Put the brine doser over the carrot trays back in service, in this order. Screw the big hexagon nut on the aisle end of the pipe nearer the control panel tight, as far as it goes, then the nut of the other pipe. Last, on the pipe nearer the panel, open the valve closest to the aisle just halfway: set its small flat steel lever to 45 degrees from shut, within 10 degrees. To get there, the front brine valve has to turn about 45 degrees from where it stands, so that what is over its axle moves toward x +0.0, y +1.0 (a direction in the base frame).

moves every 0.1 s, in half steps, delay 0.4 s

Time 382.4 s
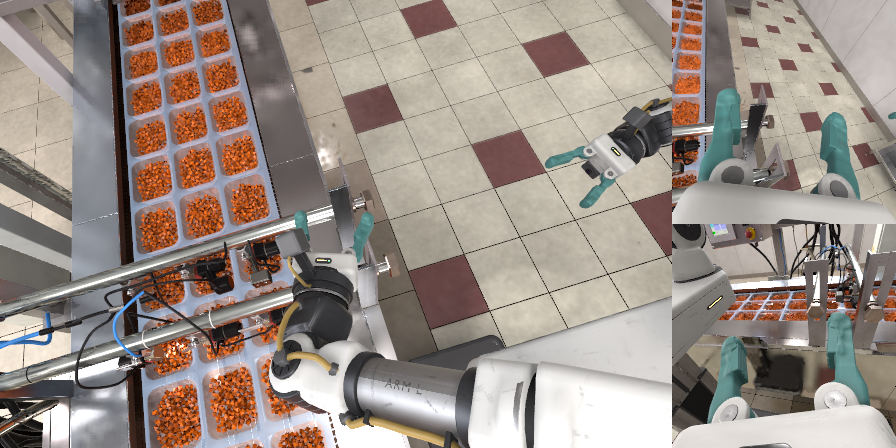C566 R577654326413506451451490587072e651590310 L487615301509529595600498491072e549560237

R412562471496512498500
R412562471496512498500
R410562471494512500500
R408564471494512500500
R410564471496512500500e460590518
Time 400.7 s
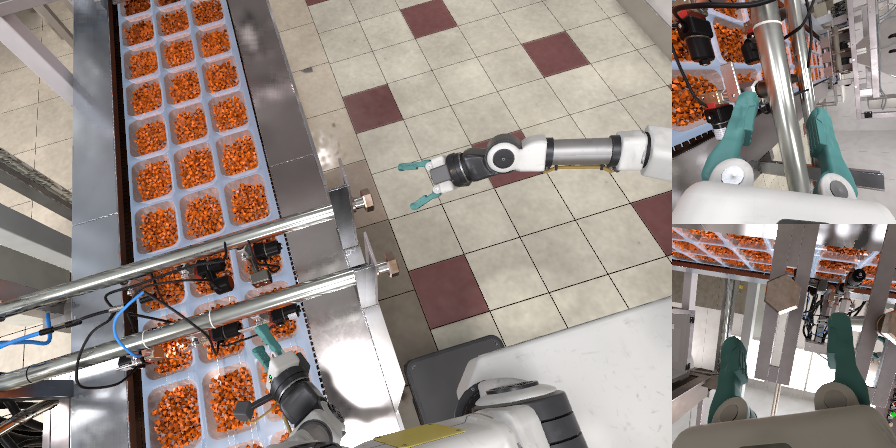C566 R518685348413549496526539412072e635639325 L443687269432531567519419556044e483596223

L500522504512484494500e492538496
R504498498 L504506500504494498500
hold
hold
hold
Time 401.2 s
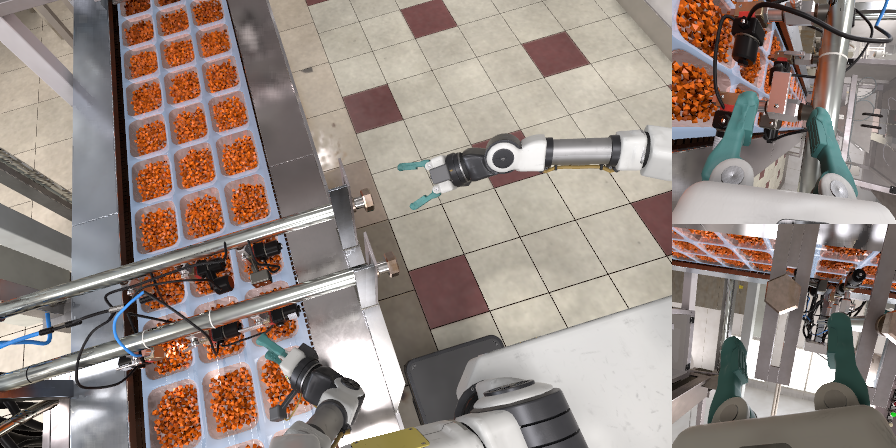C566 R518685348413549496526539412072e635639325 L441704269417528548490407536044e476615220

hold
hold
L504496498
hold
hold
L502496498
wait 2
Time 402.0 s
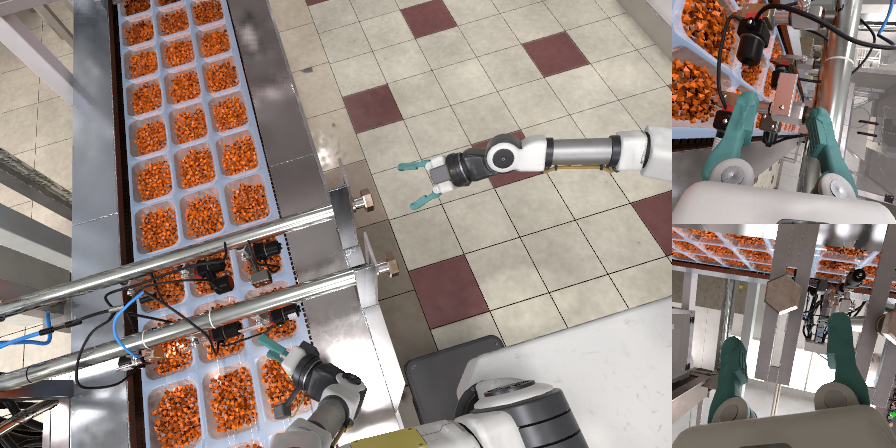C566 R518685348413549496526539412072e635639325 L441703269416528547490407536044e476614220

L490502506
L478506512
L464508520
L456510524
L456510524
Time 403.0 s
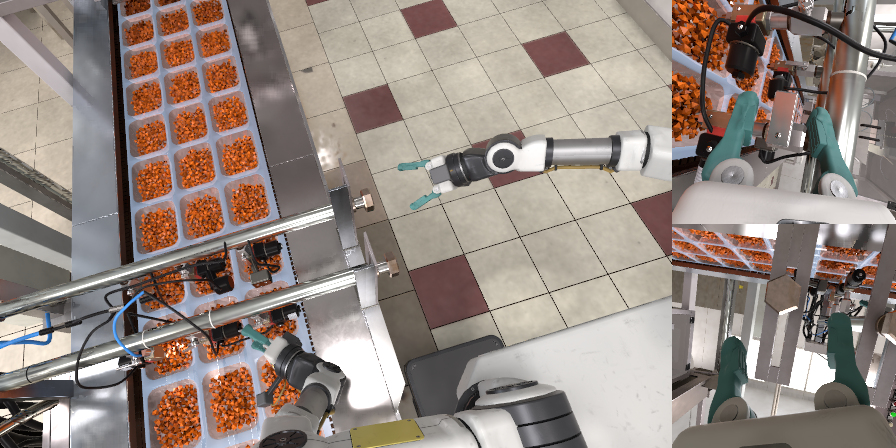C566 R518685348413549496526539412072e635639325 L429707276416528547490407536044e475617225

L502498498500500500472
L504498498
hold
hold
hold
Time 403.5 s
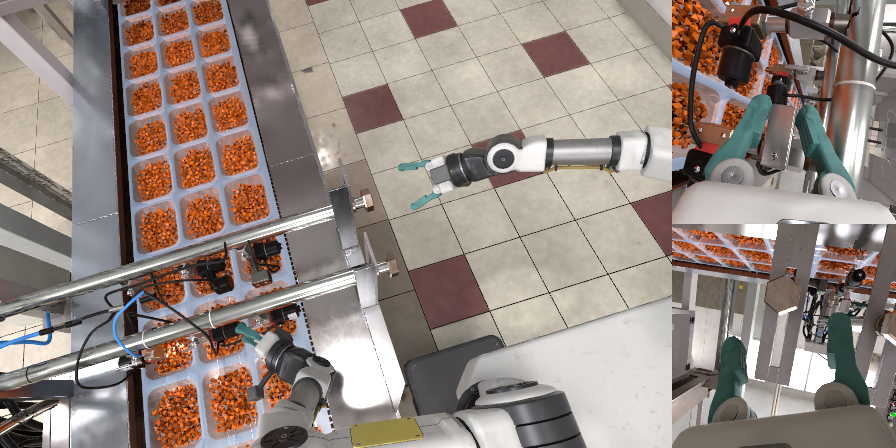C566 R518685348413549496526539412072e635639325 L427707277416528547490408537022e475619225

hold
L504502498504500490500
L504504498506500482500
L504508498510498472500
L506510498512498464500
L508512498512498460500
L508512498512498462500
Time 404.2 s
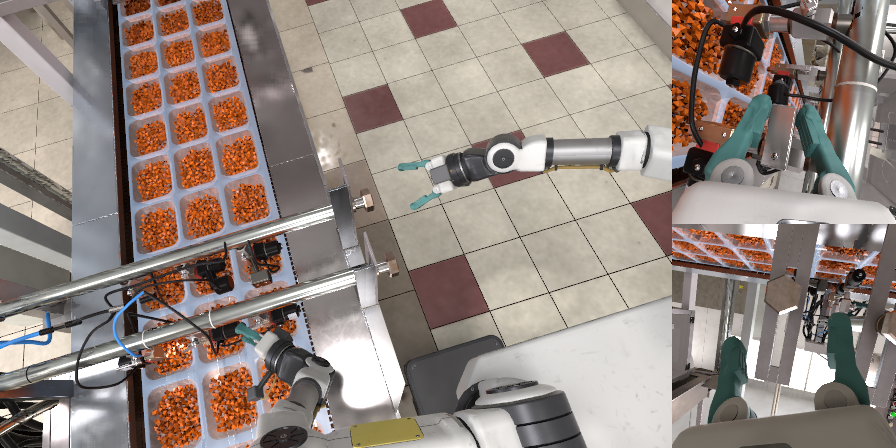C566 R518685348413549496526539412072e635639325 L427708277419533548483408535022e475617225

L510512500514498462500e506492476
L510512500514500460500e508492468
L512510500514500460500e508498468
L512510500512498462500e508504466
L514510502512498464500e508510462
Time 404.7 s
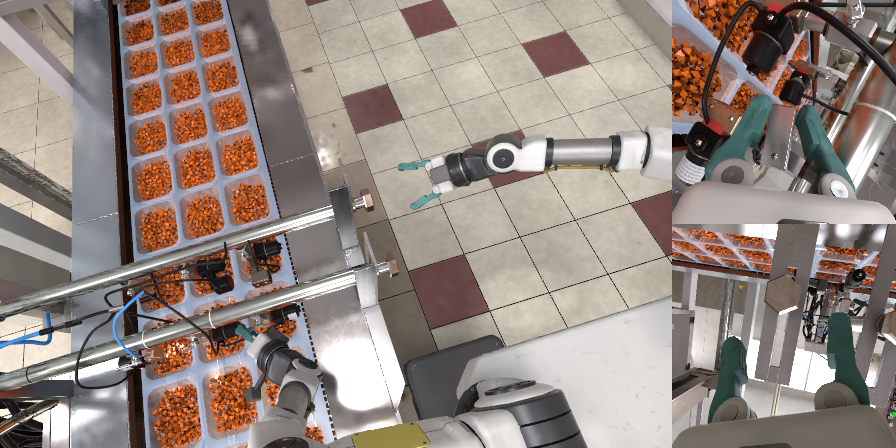C566 R518685348413549496526539412072e635639325 L427711277431551551457414527022e476612222

L514508502512498466500
L514506502510498470500
L512504500508498478500
hold
hold
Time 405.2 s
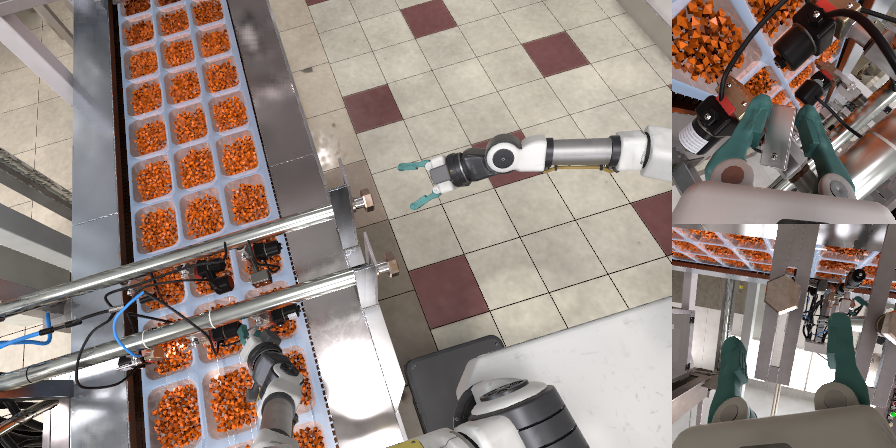C566 R518685348413549496526539412072e635639325 L429713277451566557430431519022e478613213

hold
hold
L506498500502498498520
hold
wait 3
L502498498
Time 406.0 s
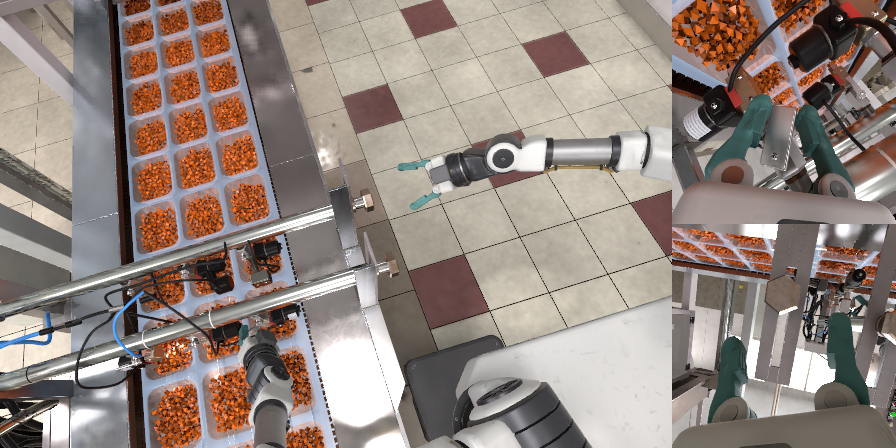C566 R518685348413549496526539412072e635639325 L430714278456568558425436518022e479615210

L506492492
L514482482
L524464470
L534448456
L540438448500500502530
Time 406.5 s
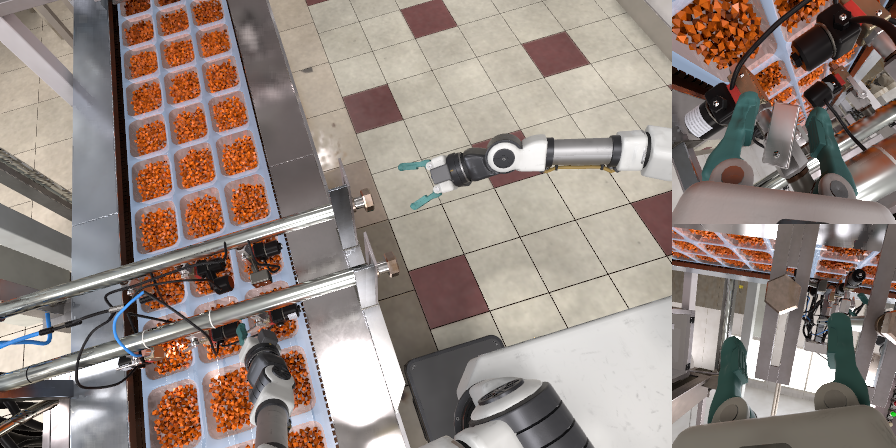C566 R518685348413549496526539412072e635639325 L430714277456568559425437517042e480615209

L542434446
L536444452
L528456462
L518472476
hold
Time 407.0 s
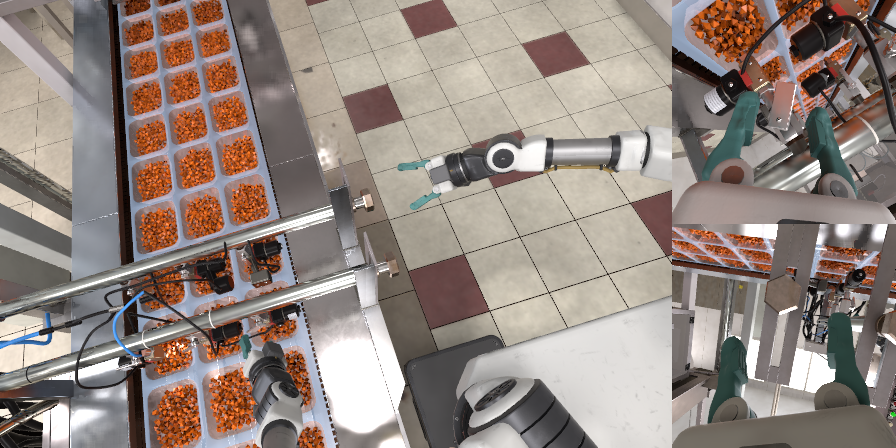C566 R518685348413549496526539412072e635639325 L438702267455568558425436517044e489602200

hold
L502498500
hold
hold
hold
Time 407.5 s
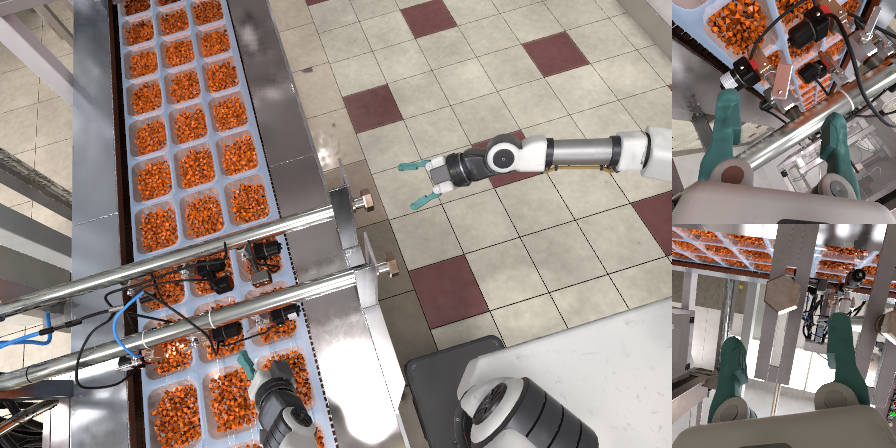C566 R518685348413549496526539412072e635639325 L442696261455568558425436517072e496598194

hold
hold
hold
hold
hold
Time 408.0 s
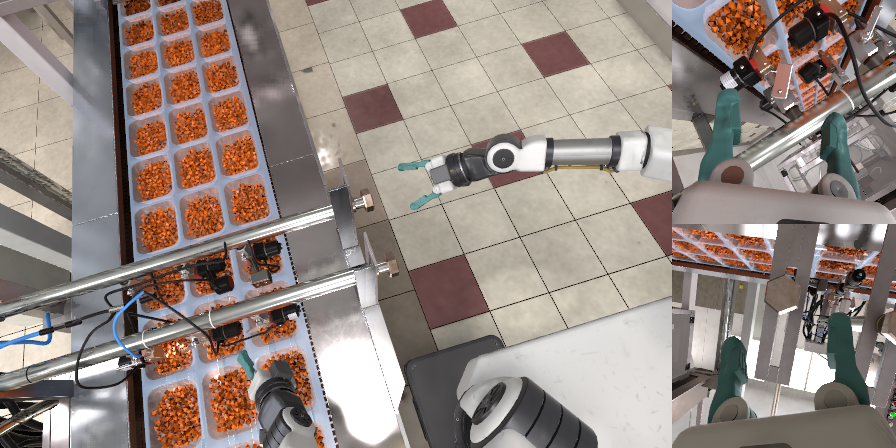C566 R518685348413549496526539412072e635639325 L442695261455568558425436517072e496598194

hold
hold
hold
hold
hold
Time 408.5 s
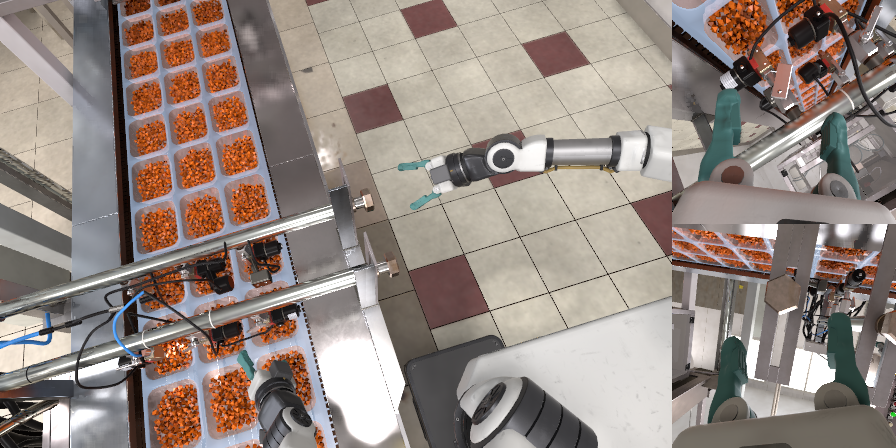C566 R518685348413549496526539412072e635639325 L442696261455568558425436517072e496598194

done
